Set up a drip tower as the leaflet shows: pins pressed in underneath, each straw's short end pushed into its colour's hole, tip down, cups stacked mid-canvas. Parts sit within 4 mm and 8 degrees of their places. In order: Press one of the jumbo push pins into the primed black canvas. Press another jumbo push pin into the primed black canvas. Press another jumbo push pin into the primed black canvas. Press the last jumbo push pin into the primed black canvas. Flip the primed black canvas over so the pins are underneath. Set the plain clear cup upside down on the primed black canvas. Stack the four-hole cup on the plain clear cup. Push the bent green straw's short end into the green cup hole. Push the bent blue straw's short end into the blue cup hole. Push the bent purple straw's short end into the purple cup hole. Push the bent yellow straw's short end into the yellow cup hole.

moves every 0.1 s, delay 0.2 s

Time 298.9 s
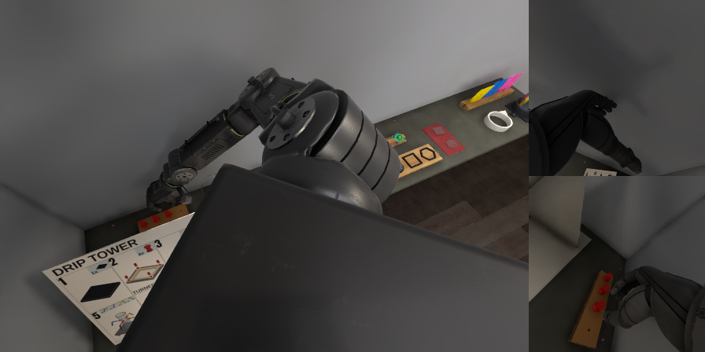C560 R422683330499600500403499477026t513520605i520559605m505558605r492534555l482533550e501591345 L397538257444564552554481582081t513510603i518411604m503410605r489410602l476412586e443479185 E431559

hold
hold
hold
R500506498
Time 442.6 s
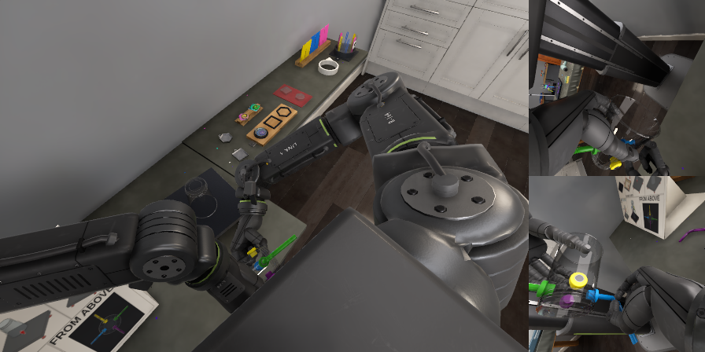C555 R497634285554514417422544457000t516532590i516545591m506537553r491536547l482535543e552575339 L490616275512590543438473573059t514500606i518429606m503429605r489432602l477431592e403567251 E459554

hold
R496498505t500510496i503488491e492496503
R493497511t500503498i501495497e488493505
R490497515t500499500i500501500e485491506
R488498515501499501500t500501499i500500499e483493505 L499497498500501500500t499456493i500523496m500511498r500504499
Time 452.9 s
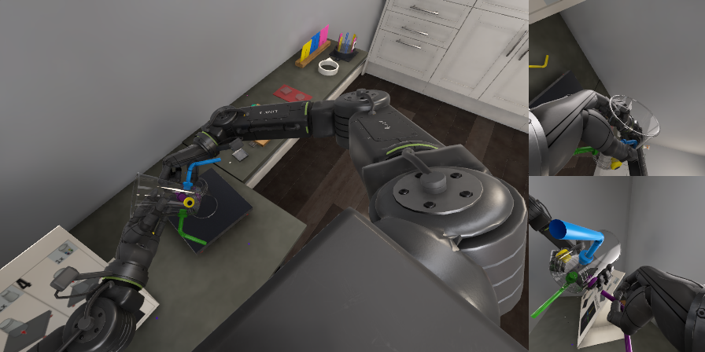C555 R452617319481559422418447480000t515532589i516545591m506538553r492535547l482535542e545581338 L452599306552463577549439438058t513500605i517430605m503430606r490433603l477431592e395596202 E459554

R506494492490506496500
R507494492493504497500
R506493493496502499500
R505494494 Li500523496r500507499
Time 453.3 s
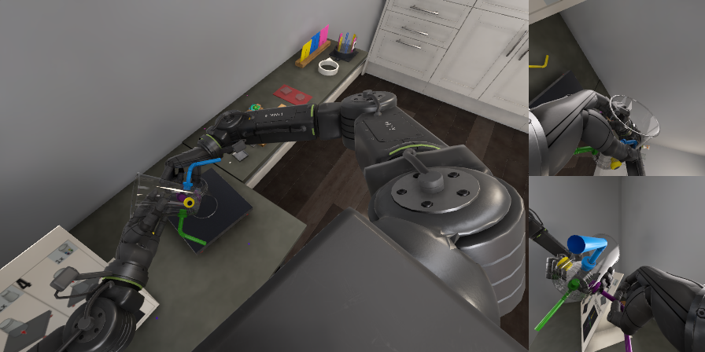C555 R453615317479553418415449489000t515532589i516545591m506538553r492535547l482535542e548582337 L452599306552463577549439438058t513500605i517430605m503429606r490432603l477431592e395596202 E459554

R505494494
R505494493
R505494493t503513493i503486488r500501500
R505493493 Lr501503500
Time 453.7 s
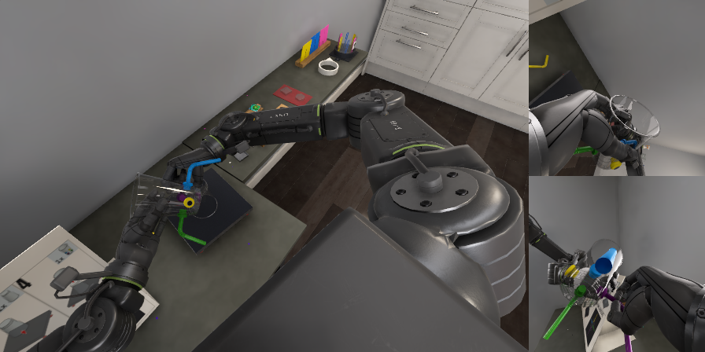C555 R455613315478551417414449492000t514532589i516545591m506538553r492535547l482535542e551581337 L452599306552463577549439438058t513500605i517430605m503430606r489433603l477431592e395596202 E459554

R505493493 Lr500499500
R505493493
R504494494
Lt495457494m500508498r500502499
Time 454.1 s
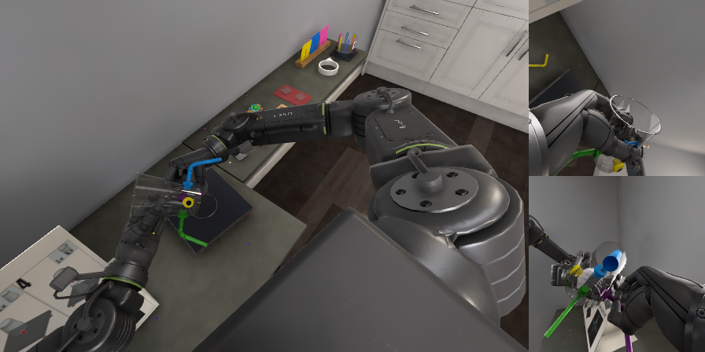C555 R457612314478551417414449492000t514532589i516545591m506538553r492536547l482535542e553580337 L452599306552462577548439437058t516501605i517431606m503431606r489434603l477431592e395596202 E459554

hold
R500497496 Lt492456494i501521496m501506499
Lr500499500
hold
R499499498
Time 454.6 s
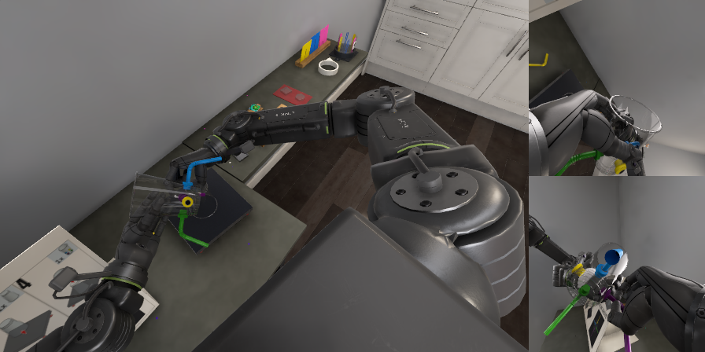C555 R457611313478551417414449492000t514531589i516545591m506538553r492536547l482535542e554579337 L452599306552462576548439437058t518502605i517432606m503433605r489435602l477431592e395596202 E459554

R497502500 Lt491456494r500501500
R496504502
R495504503
Lt495457494m501509498
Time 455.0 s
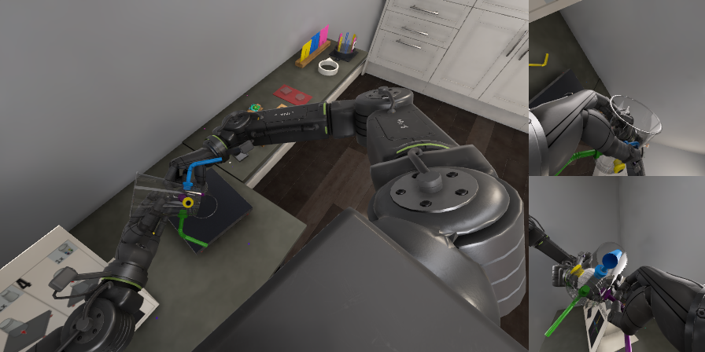C555 R457611314478550417414449492000t514532589i516545591m506538553r492536547l482535542e553580337 L452599306552462577548439437058t516502605i518431606m503432606r489434602l477431592e395596202 E459554

R499500501t503510496i502489492 Lr501505500
R502496505t501503499i501496498 Lr501507499
R504493510t500499500i500501500
R505490514t500499500 Lt502458495m500510498r500507499
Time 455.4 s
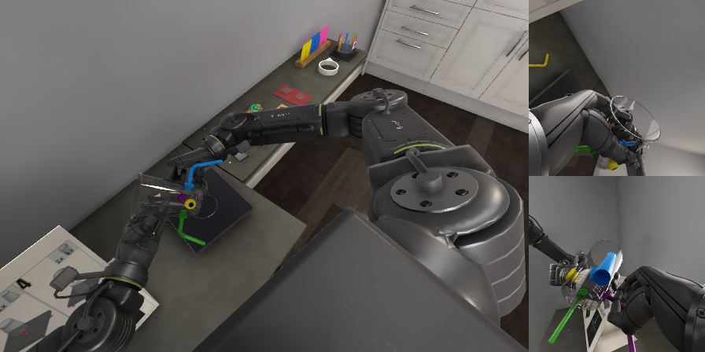C555 R455613315478550416414449492000t514532589i516545591m506538553r492536547l482535542e551581337 L452599306552462577548439437058t508501605i518431606m504430606r489433602l477431592e395596202 E459554

R503491515502501500500t500500499i500498499 L499498499
R492500514509506503500t500495500i499505500m500499503r500498502l500499503 L501488500500498502500t506459495m500511498
R481510512516512507500t500493501i498509500m500498506r500498503l500499502 L504476501499497503500
R473518510522517510500m500498506r500498505l501498505 L506464502498496505500t507459495
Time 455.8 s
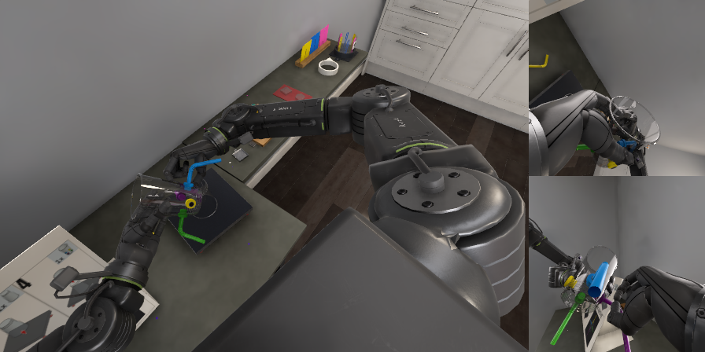C555 R457610319478551417414449492000t514531589i516546591m506538553r492536547l482535542e552579338 L452599306552462577549439438057t506500605i519431606m504430606r490432602l477431592e395596202 E459554

R470521509525519511500m499500505l500499502 L507457503498496506500
R469522509526519511500i500502501m499500504 L507454504498496506500t506458495
R469523507526519511500r500500502l500500501 L507453504497495506500r500505500
R470524504526520509500m500500502 L504452506496494507500
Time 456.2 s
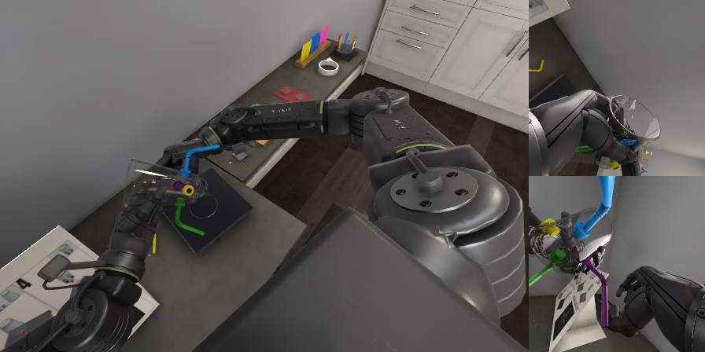C555 R448616324459565436418443494008t514524590i515554591m506536559r492534552l482533547e552581337 L453589308550467580555440441057t510500605i519431606m504430606r490433602l477431592e392591209 E459554

R473525498527521507500r500500503l501500503 L500452508496494508500t504458495m499510498r500503500
R479525488527522503500 L494455512495493510500e492451536
R486525476525522499500 L488458515495491512500e491437533
R494525464523521492500 L480463518494489513500e492429526
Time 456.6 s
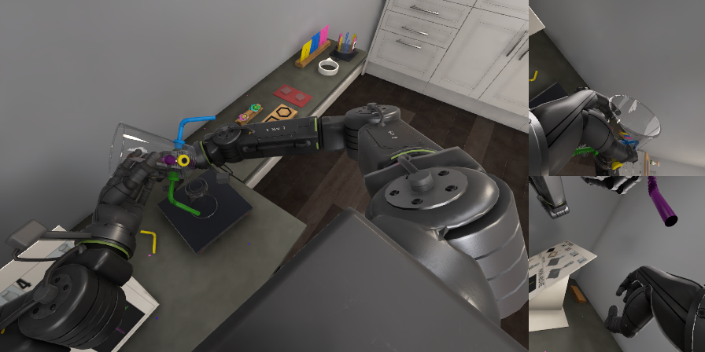C555 R436625327440574470424436493009t514524590i515555592m505536562r492534554l482533548e550588334 L454572310547475585563443448057t513500605i519431606m504430606r490433602l477431592e390581221 E459554

R499528458520518485500 L474470520493488514500e495428517
R496535467518511477500e473486512 L466478517493487515500e498433505
R489541482516504472500e435476512 L461486511492487516500e499439497
R479545497513497469500 L459496501492487516500e498449489
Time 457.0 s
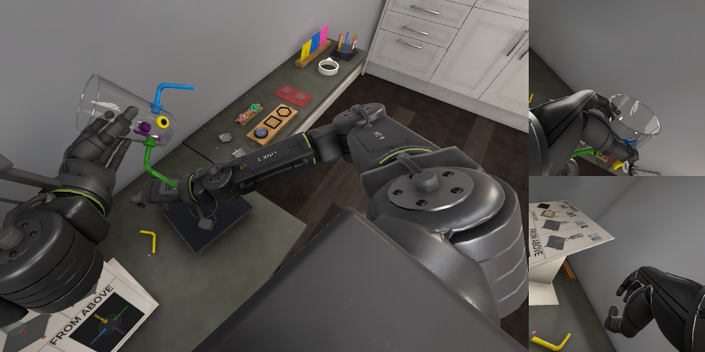C555 R432634318443582507418443495009t514524590i515555592m505536562r492534555l482533550e544586335 L448560317539488591577450460057t514500605i518430606m503430606r490433602l477431592e387558231 E459554

R473545509511493469500 L459506492493488514500e499456484
R472543514508492471500 L462512485494490512500e499464482
R475540513507492476500 L469514481495492510500e501469484
R484536509505495484500 L476513482495493508500e502475488
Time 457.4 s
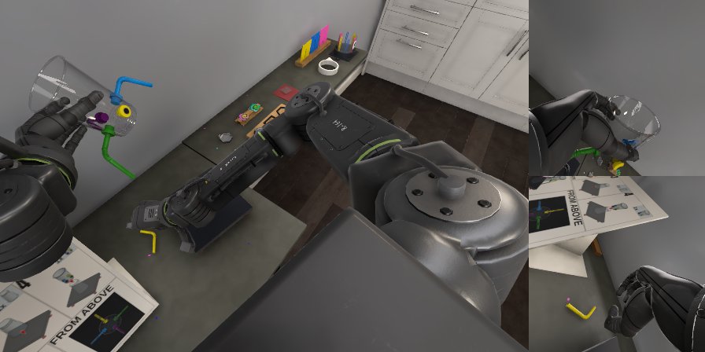C555 R427650315473594522404476488009t514524590i515555592m505536562r492534555l482533550e520578338 L433558319526503597590464477057t514500605i518430606m503430606r490433602l477431592e387538228 E459554

R492532505503497491500 L483510486496495507500e503480492
R498522501 L491506492e503488496
R500511499500500499500 L497502497499498502500
R501503499
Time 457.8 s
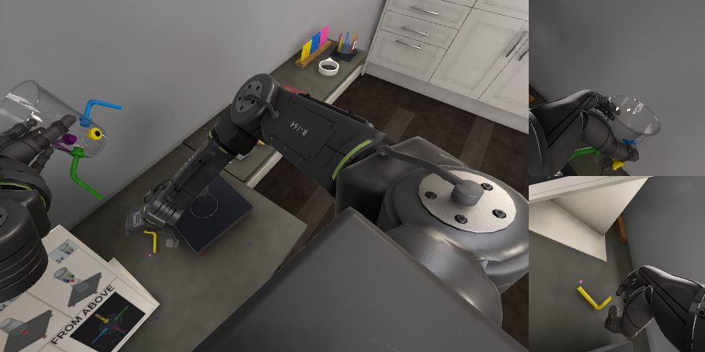C555 R422664320494596527402499479009t514524590i515555592m505536562r492534555l482533550e500573332 L423563314517511598595473487057t514500605i518430606m503430606r490433602l477431592e388529223 E459554

Lt501459494i499523496m501510498
hold
hold
hold
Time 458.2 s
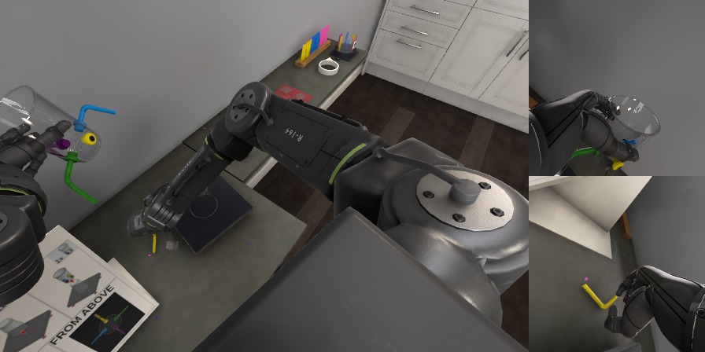C555 R421667320495596527402500479009t514524590i515555592m505536562r492534555l482533550e499574331 L422564313515512598596474489057t514500605i518430606m503430606r490433602l477431592e388527223 E459554

hold
L502500500
hold
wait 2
R501508500
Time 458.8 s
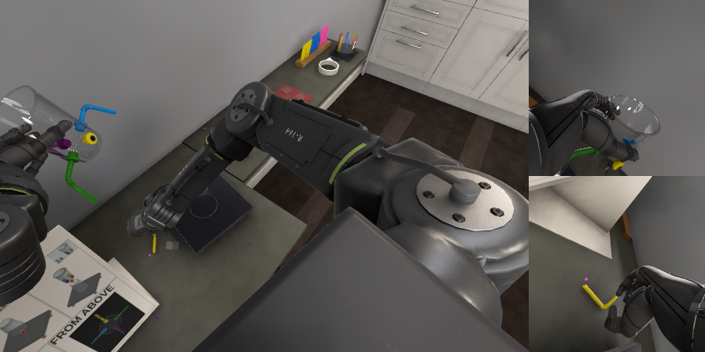C555 R421667320495596527402500479009t514524590i515555592m505536562r492534555l482533550e499575331 L422564313515512598596474489057t514500605i518430606m504430606r490433602l477431592e388527223 E459554

R502517500
R502521499 Lt500459494
R502518499
R501514500
R501511500
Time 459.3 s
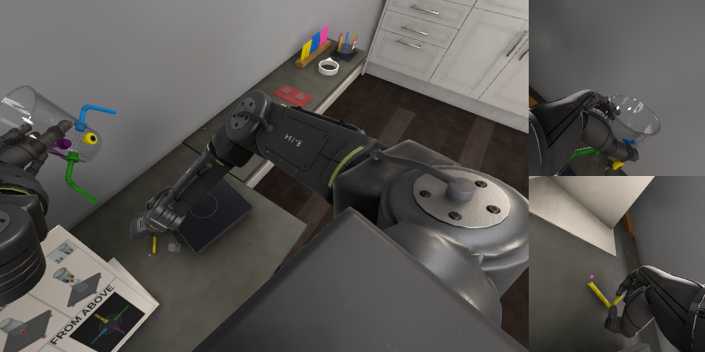C555 R421672320495596527402500479009t514524590i515555592m505536562r492534555l482533550e499578329 L422564313515512598596474489057t514500605i518430606m504430606r490433602l477431592e388527223 E459554

hold
R501503499
hold
Rt501500500
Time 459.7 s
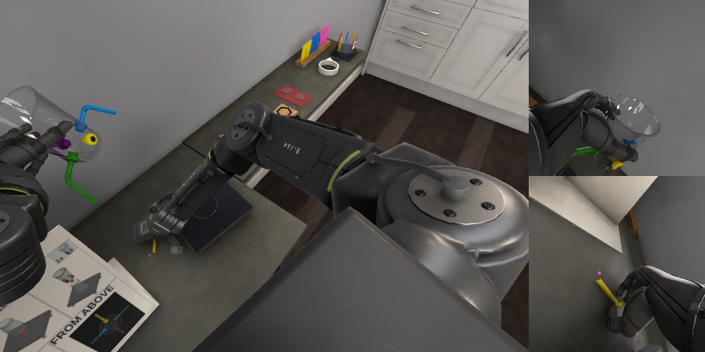C555 R421676320494596527402500479009t514524590i515555591m505536562r492534555l482533550e499582327 L422564313515512598596474489057t513500605i518430606m504430606r489433602l477431592e388527224 E459554

Rt501502500i500498501
Rt500505500i500496501
hold
Ri500496501
Ri500496501
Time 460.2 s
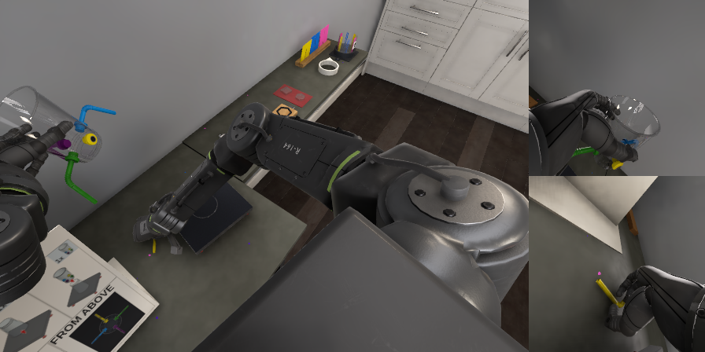C555 R421676320494596527402500480005t514527590i515553591m505536562r492534555l482533550e499582327 L422564313515512598596474489057t513500605i518430606m504430606r489433602l477431592e388527224 E459554

Ri500496501
Rt500502500i500496501
Rt500503500i500496501
R503502500500500500500i500496501
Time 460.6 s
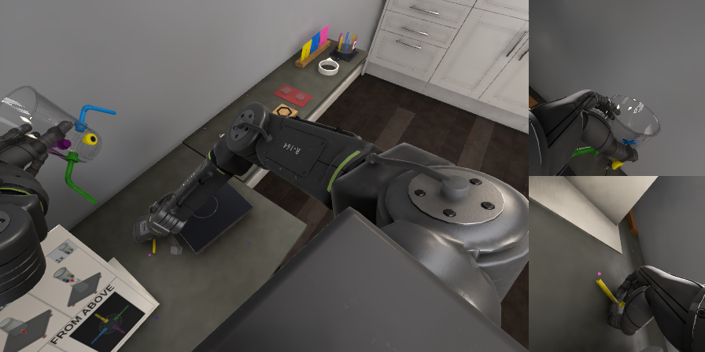C555 R421676320494596527402500480001t514529590i515548591m505536562r492534555l482533550e498582327 L422564313515512598596474489057t513500605i518430606m504430606r489433602l477431592e388527224 E459554

Rt500501500i500496501
Rt501504498i501496498m500500499r500500499
Rt502511494i502491494m500500498r500500498l500500498
Rt503516490i503487491m500500497r500500497
R502502499
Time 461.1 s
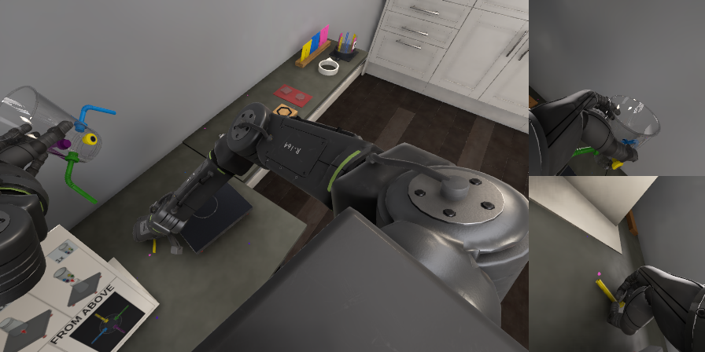C555 R421676320494596527402500480000t514531590i516546591m505536562r492534555l482533550e499582328 L422564313515512598596474489057t513500605i518430606m504430606r489433602l477431592e388527224 E459554

Ri503486491m500500497r500500498l501500498
Rt502513493r500500498
Rm500500497r500500498l501500498
hold
Rm500500497r500500498l500500498
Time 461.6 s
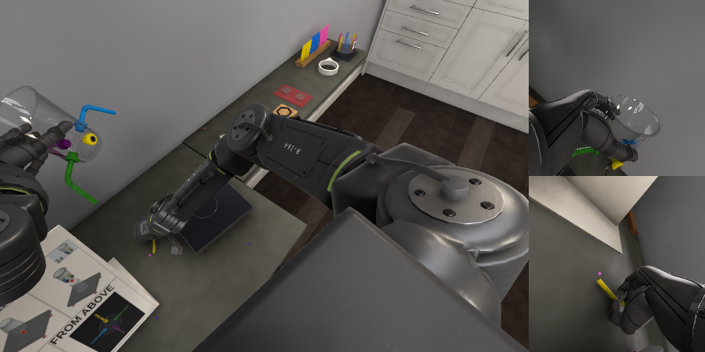C555 R421676320494596527402500480000t514533589i516546590m505536557r492534551l483533546e499582327 L422564313515512598596474489057t513500605i518430606m504430606r489433602l477431592e388527224 E459554

hold
R502501500
R502496500m500501498r499501498l500501499
R503489499
R507479498500497500500t503512494i503487492l500501499
R514472495500494500500t502507497i502492495m500501499r500501499l500501499
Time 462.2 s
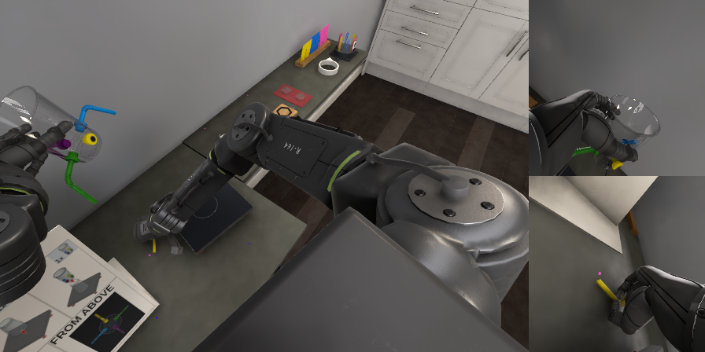C555 R421676320494596527402500480000t514533589i516546591m505537554r492534549l482533544e499582328 L422564313515512598596474489057t513500605i518430606m504430606r489433602l477431592e388527224 E459554

R529470491500487500500t502505498i502493496
R543472487500481500500t502507497i501491495r500501499
R553477484500476500500t502509495i499490493r500501499
R557483482499473499500t502511494i500488492
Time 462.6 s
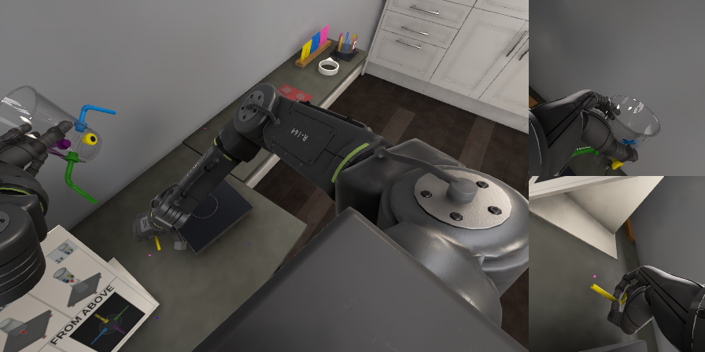C555 R426668318492596527404500473000t514532589i519546591m505538552r492535547l482535543e504575333 L422564313515512598596474489057t513500605i518430606m504430606r489433602l477431592e388527223 E459554

R559490480499472499500t503512493i501487490
R559496479499471499500t503514492i502486489
R560502478499470500500
R559507479499470499500
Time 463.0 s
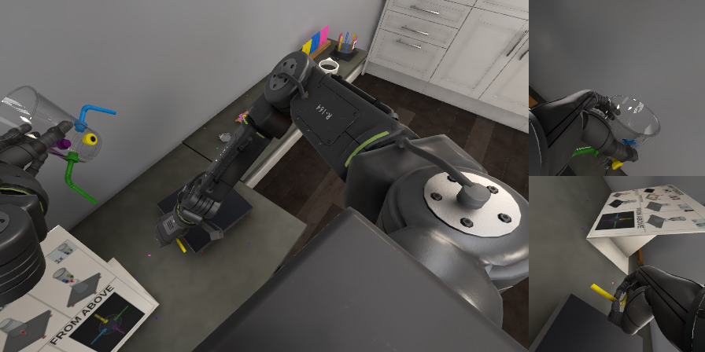C555 R444661312484596523417500445000t514532589i516546591m505538552r492536547l482535543e517566341 L422564313515512598596475489057t513500605i518430606m504430606r489433602l477431592e388527223 E459554

R556513481500470499500
R551518484500471499500
R542521487500476499500
R531522491499481499500
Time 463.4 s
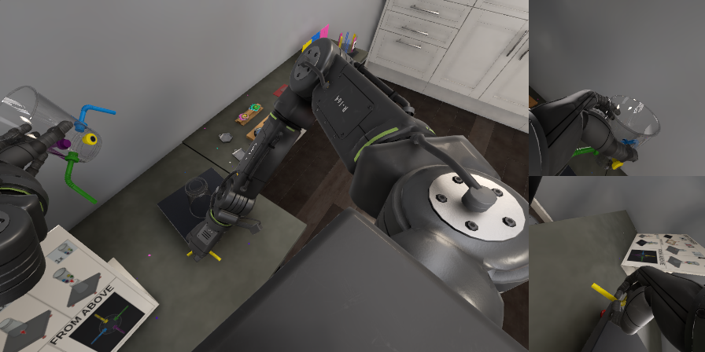C555 R464663305477596516442500419000t514533589i516546591m505538552r492536547l482535543e526563343 L422564313515512598596475489057t513500605i518430606m504430606r489433602l477431592e388527223 E459554

R519523494499488499500
R510522496t502509496i502489493 Lt502459494i498523496r500504499
R505515497t502504499i501493496
R502507499
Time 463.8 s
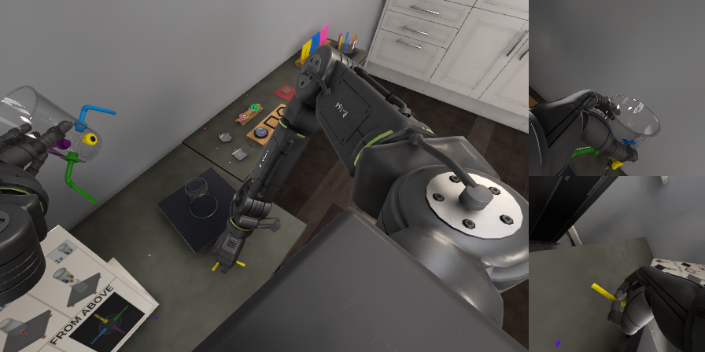C555 R476671301474596510464500407000t514533589i516546591m505538552r492536547l482535543e528566343 L422564313515512598596474489057t513500605i518430606m504430606r489433602l477431592e388527223 E459554

Rt502505498
hold
hold
R500503499
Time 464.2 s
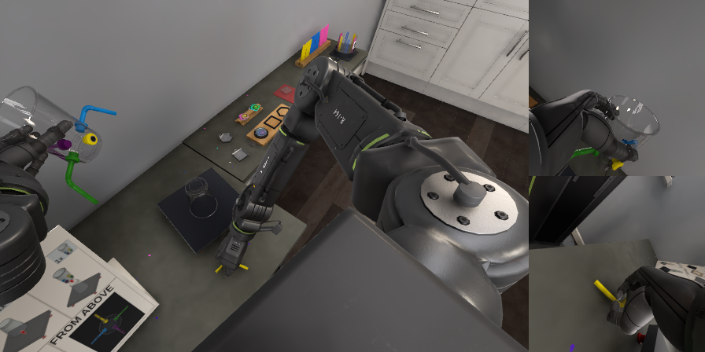C555 R477674301475596509465499406000t515531590i516546591m505538552r492536547l482535543e528570342 L422564313515512598596475489057t513499605i516430606m503430606r489433602l477431592e388527223 E459554

R499505499
R499505499
hold
hold
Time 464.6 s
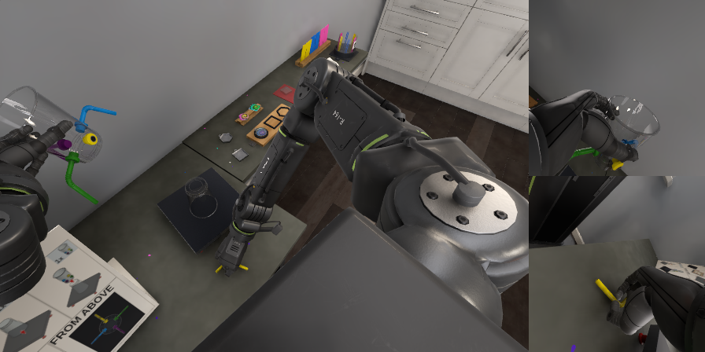C555 R477675301475596509465499406000t515531590i516546591m505538552r492536547l482535543e527571342 L422564313515512598596474489057t513499605i516430606m503430606r489433602l477431592e388527223 E459554

Rt501508496i502492494
Rt501510495i502490493
Rt501508496i502492495
Rt500503499i500497499
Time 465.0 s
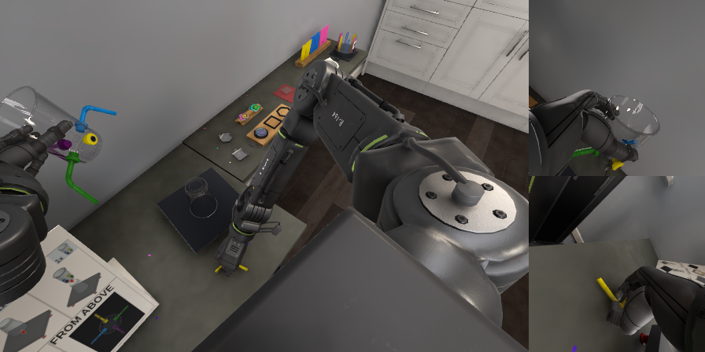C555 R477676301475596509465499406000t515531590i516546591m505538552r492536547l482535543e527571342 L422564313515512598596475489057t513499605i516430606m503430606r489433602l477431592e388527223 E459554

Rt500499500i499501500 Lt500459494i501523496
Rt500498500i498502500
Rt500498500i499502500
Rt500497500i499503500
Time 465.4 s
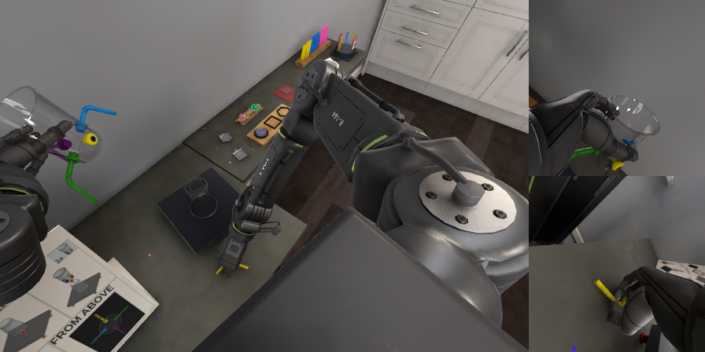C555 R477676301475596509465499406000t515530590i516546591m505538552r492536547l482535543e527571342 L422564313515512598596474489057t513499605i516430606m503430606r489433602l477431592e388527223 E459554

Rt500493502i498507501m500499502r500499501l500499501
Rt500492502i499509501m500499505r500498503
Rt500492501i499508501m500498506r500499505l500498504
Ri499506501m500499506
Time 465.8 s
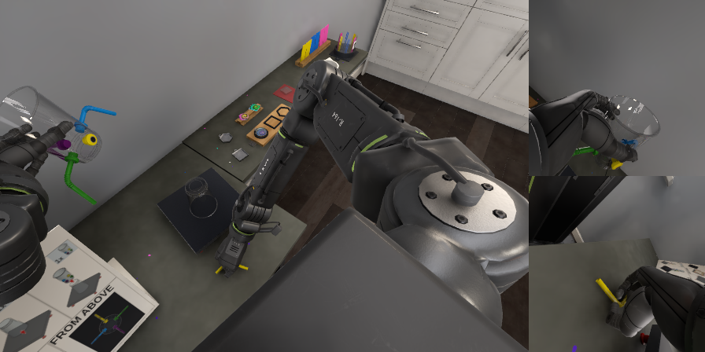C555 R477676301475596509465499406004t515528590i515549591m505538552r492536547l482535543e527571342 L422564313515512598596474489057t512499605i518430606m503430606r489433602l477431592e388527223 E459554

Rt500496500m500500505r500500502
Rt500501500i499500500m500500504r500500504l501500504
R500498500t500508498i501493498m500500501r500500502l501500502
R500491499t501514495i502487495m500500498r500500499l500501500
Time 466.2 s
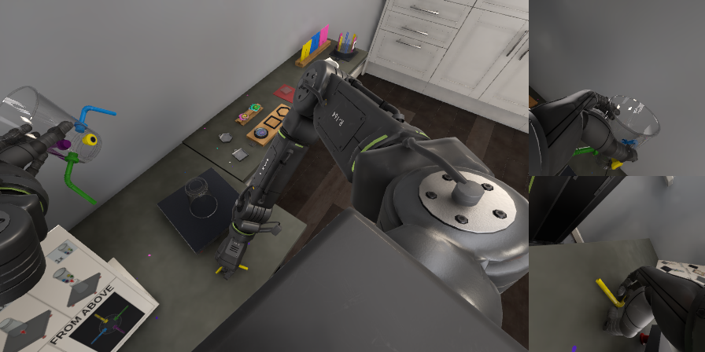C555 R477676301475596509465499406013t514521590i514557591m505536560r492534552l482533547e527571342 L422564313515512598596475489057t512499605i518430606m503430606r489433602l477431592e388527223 E459554

R500481499t502516493i503485493m500500497l500500498
R501475499t500496502i499504502m500500502r500500502l500500501
R501475499500501500500t499491504i498510505m500500502r500499503
R499482499499510500500 L502503501499500498500e502498503
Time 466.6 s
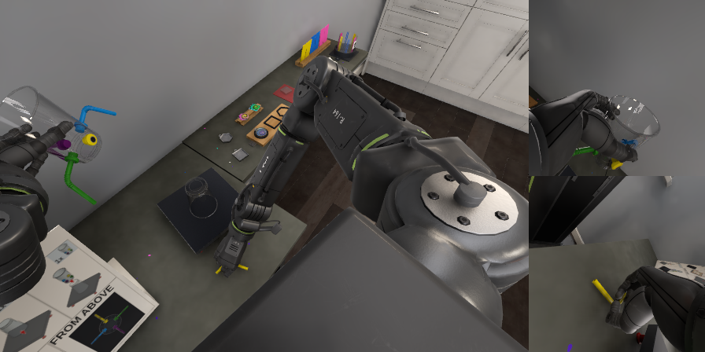C555 R477673301475596509465499406000t515533586i516545587m505536559r492534552l482533548e527569342 L422564313515512598596474489057t512499605i518430606m503430606r489433602l477431592e388527223 E459554

R498489499497520499500m500501501r500500501l500500501 L502506505498500496500e505495507
R498494499495527499500 L503510508498500493500e507493510
R498495498495530499500m500500501 L504512510497499492500e508491513
R497496498495530499500e532519495 L504514512497499491500e509492515
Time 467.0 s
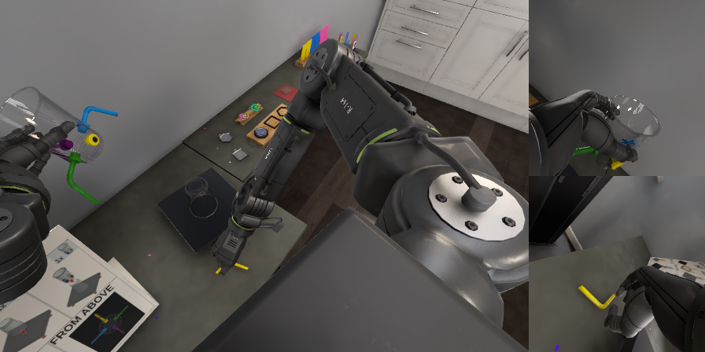C555 R476666301476597510455499411009t514524590i515555592m505536562r492533555l482533549e531564344 L422565314515512598595472489057t512499605i518430606m503430606r489433602l477431592e389526225 E459554

R497496498495531499500e530519493 L503515512496499491500e508497514
R497496498495530499500e529521491 L503516513496499491500e505503513
R497495499496530499500e528521490 L503517512496499490500
R498495499496530499500e525521489 L504517513496499490500t502459494r500505500
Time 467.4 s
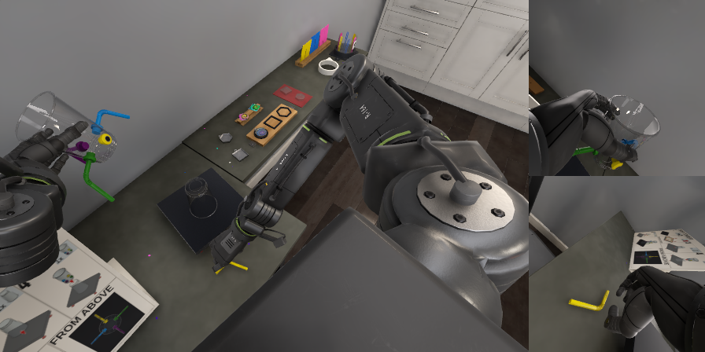C555 R475665300482598512426495433009t514524590i514555592m505536563r492534555l482533550e542570342 L423570318516514598592462491057t512499605i518430606m503430606r489433602l477431592e391524229 E459554

R498495499496531499500e520521488 L504516513496499490500
R497495499495531499500e516520489 L503516513496499490500
R497496499495530500500e511519489 L503516512496499490500
R497496498495530500500 L503516513496499490500r501504500
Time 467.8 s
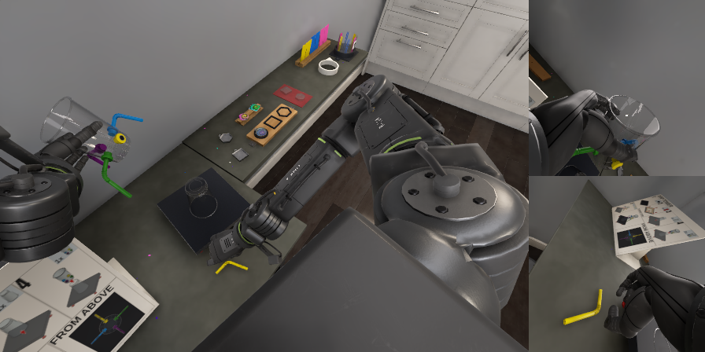C555 R475663300489599512406493465009t514524590i514555592m505536563r492534555l482533550e551578338 L425576324516517597587451494057t512499605i518430606m503430606r489433602l477431592e392527233 E459554

R497496498496530499500 L504516513496499490500
R497495498496530499500 L504516512497499490500
R497495499496530499500 L504516511497499491500
R497495499496530499500e492517493 L502514510497499492500
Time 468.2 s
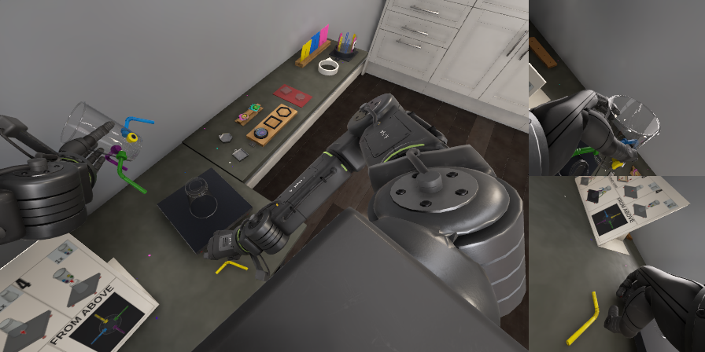C555 R474662300494599509400493503009t514524590i514555592m505536563r492534555l482533550e554585334 L426582329517520596580440498057t512499605i518430606m503430606r490433602l477431592e393531237 E459554

R497497498495530499500e489517493 L502512510497499492500
R497500498495530499500 L502510509497499493500
R498505498496529499500 L502509507498499494500
R499515499497521499500 L502508506498500495500
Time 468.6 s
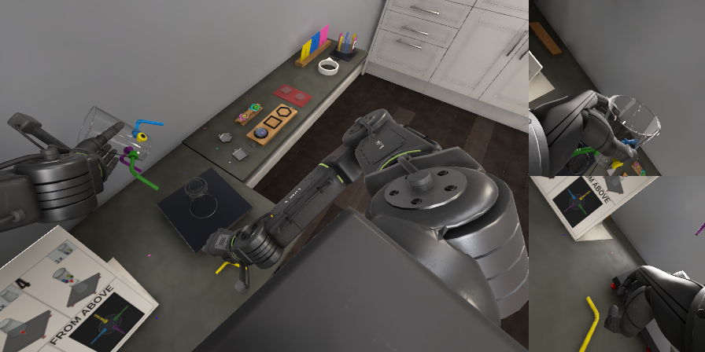C555 R473661300498600504408496540009t514524590i514555592m505536563r492534555l482533550e552590332 L427588333518522596573432502057t512499605i518430606m503430606r490433603l477431592e394534240 E459554

R499522499499512499500 L502507504498500496500
R500518499 L501504502499500497500t503459494
L501502500
hold
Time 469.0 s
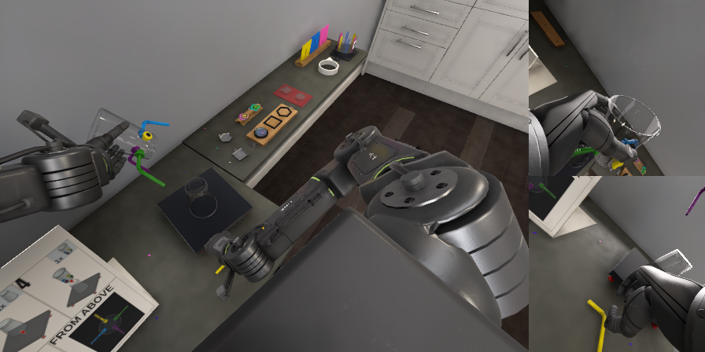C555 R472665300500600500423500564009t514524590i514555592m505536563r492534555l482533550e549597328 L427591336519523595568427504057t512499605i518430606m503430606r490433603l477431592e395536242 E459554

R500500499
R500500499
L500499499
hold
L499499499
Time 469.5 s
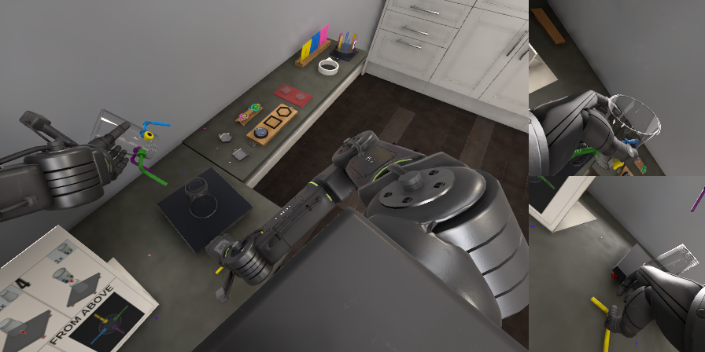C555 R472668300500600500423500564009t514524590i514555592m505536563r492534555l482533550e549599327 L428592336519523595567426505057t514499605i518430606m503430606r490433603l477431592e395537242 E459554

R499500498
hold
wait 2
R501508499500501500500
R502517499500502500500e496505497
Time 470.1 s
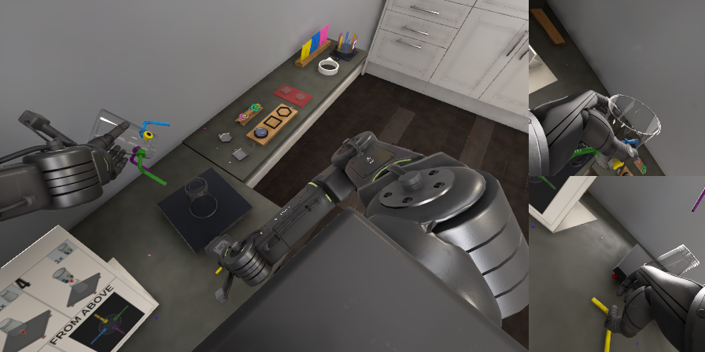C555 R472668300500600500423500564009t514524590i514555592m505536563r492534555l482533550e548599327 L427592336519523595567426504057t514499605i518430606m503430606r490433603l477431592e395537242 E459554

R502520499
R501517498500502500500
R500513498
R500511499
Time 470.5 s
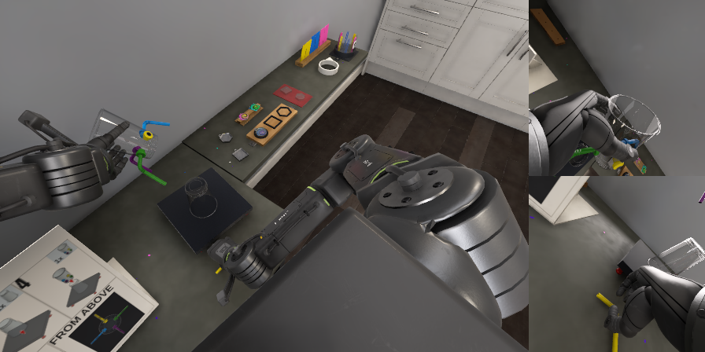C555 R472673300500600500424500566009t514524590i514555592m505536563r492534555l482533550e547600326 L427592336519523595567426505057t514499605i518430606m503430606r490433603l477431592e395537242 E459554

hold
R500503499
hold
Rt500505500i500496501
